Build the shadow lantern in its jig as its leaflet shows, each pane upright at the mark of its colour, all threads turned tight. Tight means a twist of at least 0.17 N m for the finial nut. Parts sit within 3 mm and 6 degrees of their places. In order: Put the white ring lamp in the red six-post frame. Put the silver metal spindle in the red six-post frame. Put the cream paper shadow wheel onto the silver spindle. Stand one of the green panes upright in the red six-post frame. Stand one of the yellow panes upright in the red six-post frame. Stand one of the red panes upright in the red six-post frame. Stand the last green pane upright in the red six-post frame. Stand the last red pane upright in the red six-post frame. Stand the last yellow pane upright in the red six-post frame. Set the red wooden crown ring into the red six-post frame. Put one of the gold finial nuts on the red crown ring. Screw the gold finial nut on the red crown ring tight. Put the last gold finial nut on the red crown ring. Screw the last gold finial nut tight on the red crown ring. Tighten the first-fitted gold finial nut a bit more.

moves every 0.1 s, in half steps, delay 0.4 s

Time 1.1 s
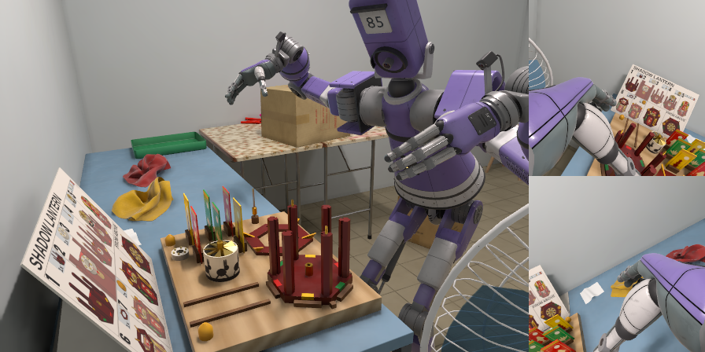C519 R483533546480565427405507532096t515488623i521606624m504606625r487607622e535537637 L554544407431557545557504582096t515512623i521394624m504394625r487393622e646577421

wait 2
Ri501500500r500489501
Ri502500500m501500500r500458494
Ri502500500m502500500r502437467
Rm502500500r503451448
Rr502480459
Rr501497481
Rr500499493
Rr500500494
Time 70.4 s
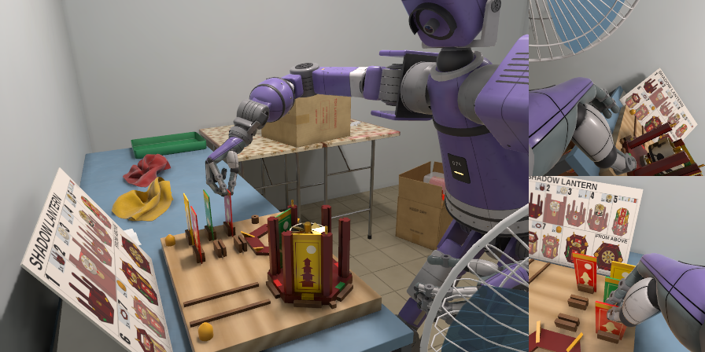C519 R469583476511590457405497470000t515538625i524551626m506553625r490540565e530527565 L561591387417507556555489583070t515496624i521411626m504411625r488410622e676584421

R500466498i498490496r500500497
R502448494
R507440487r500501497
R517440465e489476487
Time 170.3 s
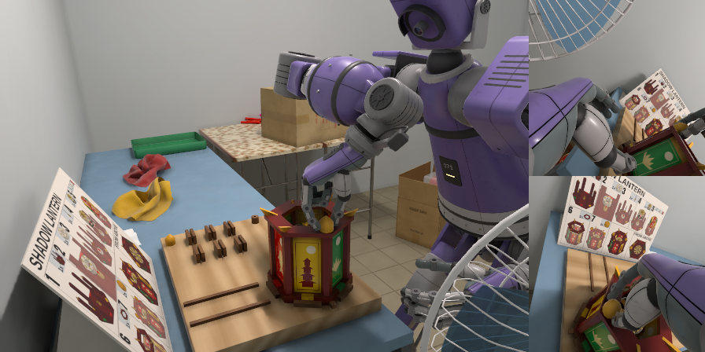C519 R520572402500600500402500518006t506532624i523561625m507545570r490543561e515515466 L555591385417507556555489583070t515496624i521411626m504411625r488410622e671584418

Rt503496500i499505500
Rt502495500i499505500
Rt497497500i503503500
Rt490500500i510500500
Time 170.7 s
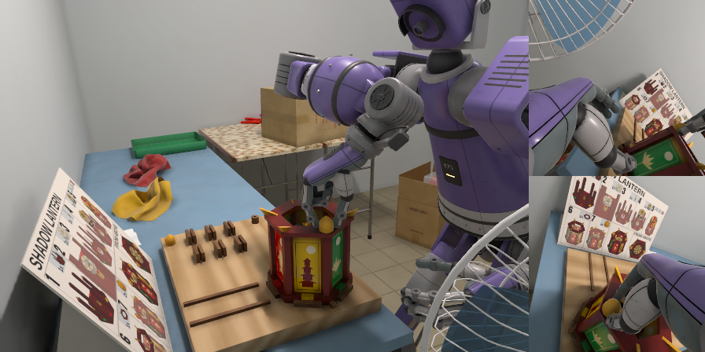C519 R520572403500600500402500518010t513529625i515563625m507545570r490543561e515515466 L555591385417507556555489583070t515496624i521411626m504411625r488410622e671584418

Rt485505500i515495500
Rt486508500i513493500
Rt493509499i506492499
Rt502510499i498491498
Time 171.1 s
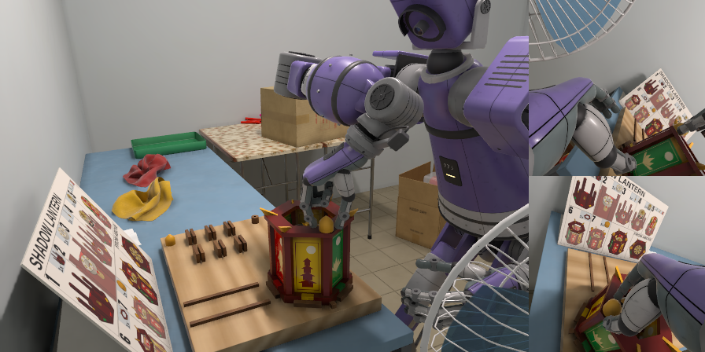C519 R520572402500600500402500518017t513525625i517569625m507545570r490543561e515515466 L555591385417507556555489583070t515496624i521411626m504411625r488410622e671584418

Rt508511499i494490498
Rt509506500
Rt508504500i496494498
Rt508504500i495494498
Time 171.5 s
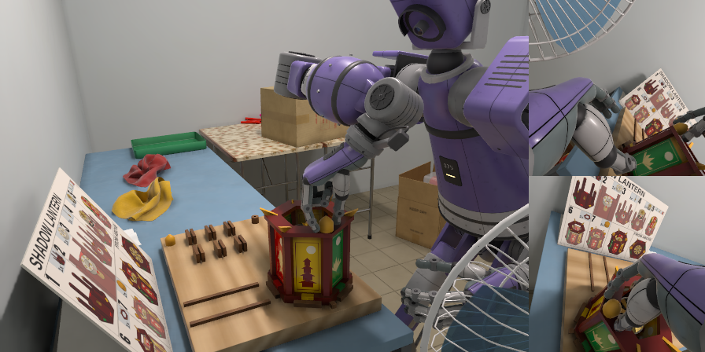C519 R520572402500600500402500518005t498533625i531560625m507545570r490543561e515515466 L555591385417507556555489583070t515496624i521411626m504411625r488410622e671584418

Rt509504499i494495497
Rt510504498i494495497
Rt511505498i494494497
Rt511506498i494493498
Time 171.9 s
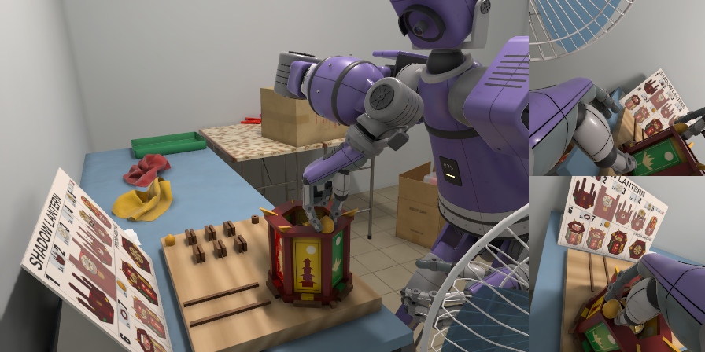C519 R520572402500600500402500518001t502536624i528559625m507545570r490543561e515515466 L555591385417507556555489583070t515496624i521411626m504411625r488410622e671584418

Rt511508498i494493498
Rt510509498
Rt505499500i497501500
Rt504497500i499504500
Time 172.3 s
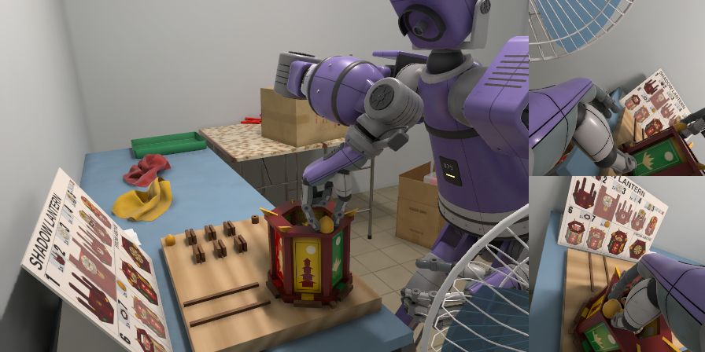C519 R520572402500600500402500518007t506532624i522562625m507545570r490543561e515515466 L555591385417507556555489583070t515496624i521411626m504411625r488410622e671584418

Rt503495500i499505500
Rt500496500i501504500
Rt492499500i507501500
Rt486504500i513497500
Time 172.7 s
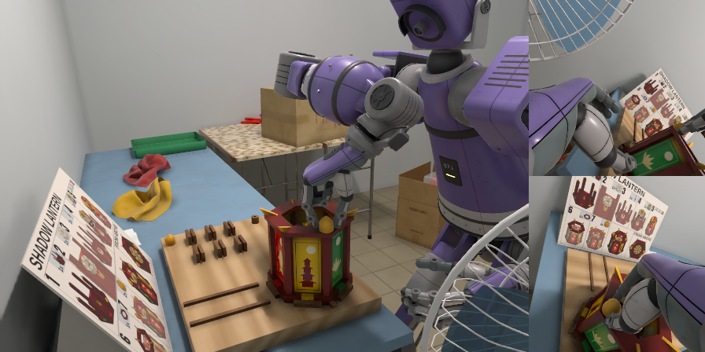C519 R520572403500600500402500518010t513529625i515564625m507545570r490543561e515515466 L555591385417507556555489583070t515496624i521411626m504411625r488410622e671584418

Rt484508500i514493500
Rt490509499i509492499
Rt499509499i502492499
Rt506510499i496491498
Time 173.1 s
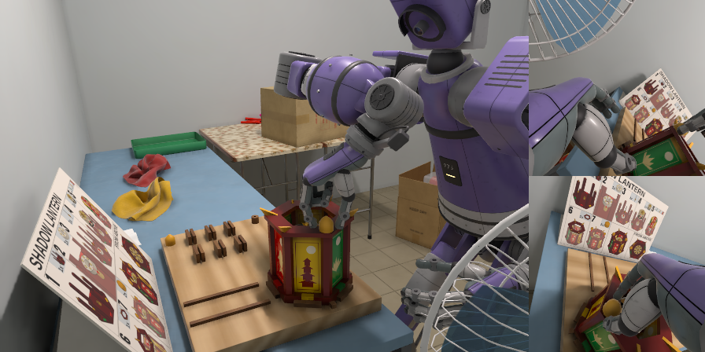C519 R520572402500600500402500518017t513524625i517569625m507545570r490543561e515515466 L555591385417507556555489583070t515496624i521411626m504411625r488410622e671584418

Rt509510499i494490498
Rt508505500i495493498
Rt508504500i495494498
Rt509504499i495495497
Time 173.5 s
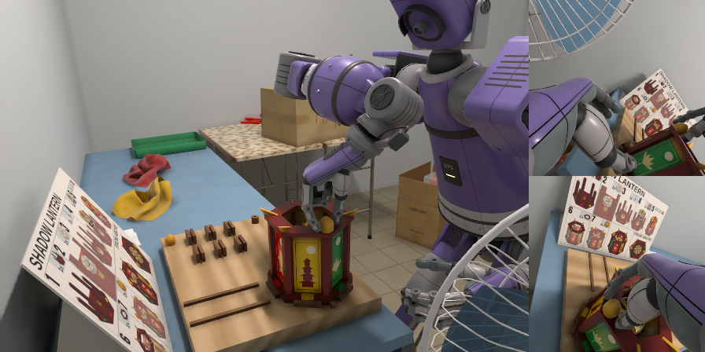C519 R520572402500600500402500518004t499534624i531560625m507545570r490543561e515515466 L555591385417507556555489583070t515496624i521411626m504411625r488410622e671584418

Rt510504498i494495497
Rt511505498i494494497
Rt511506498i493494497
Rt511507498i494493498
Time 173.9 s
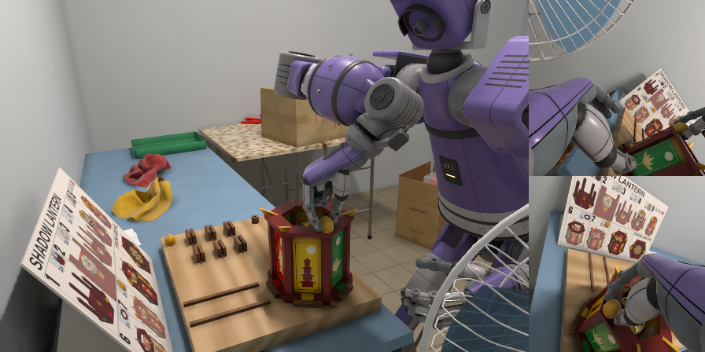C519 R520572402500600500402500518001t502535625i528559625m507545570r490543561e515515466 L555591385417507556555489583070t515496624i521411626m504411625r488410622e671584418

Rt510508498i495492498
hold
Rt504498500i498502500
Rt503495500i499505500
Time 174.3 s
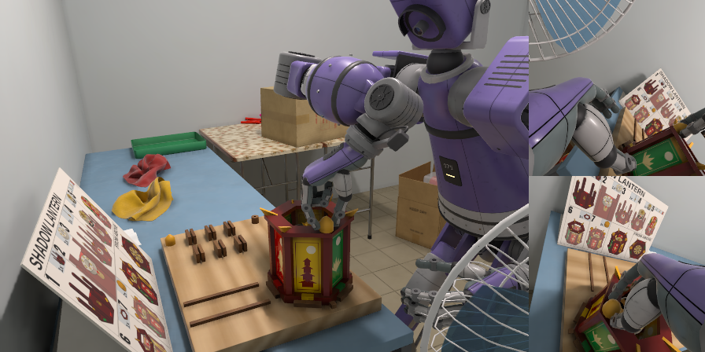C519 R520572402500600500402500518008t508531624i521562625m507545570r490543561e515515466 L555591385417507556555489583070t515496624i521411626m504411625r488410622e671584418

Rt502495500i499506500
Rt495498500i504503500
Rt488502500i511499500
Rt484506500i515494500
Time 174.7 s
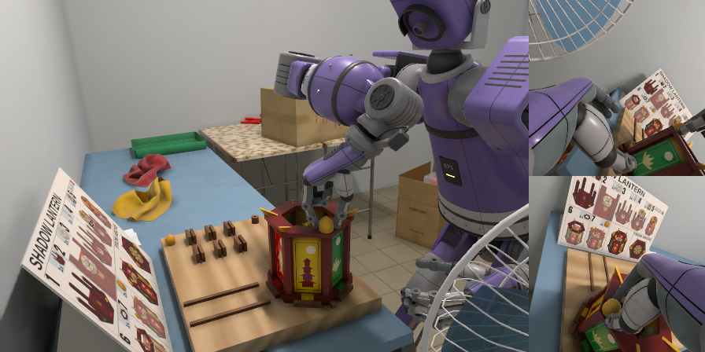C519 R520572402500600500402500518012t514528625i515565625m507545570r490543561e515515466 L555591385417507556555489583070t515496624i521411626m504411625r488410622e671584418

Rt487508500i512493500
Rt496509499i505492499
Rt504510499i497491498
Rt509511499i494490498
